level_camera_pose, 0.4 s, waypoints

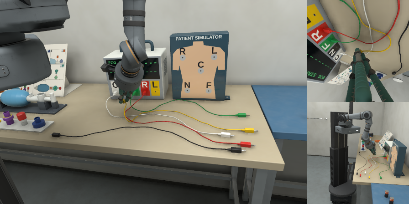R -157 355 808, -30 77 56, 36 64 -68, 15. Base. Camera 432, -4 43 90, 100 8 0
R461589452470577556536564432015 B500500500

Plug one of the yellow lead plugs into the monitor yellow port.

R484589459497571570504570429000
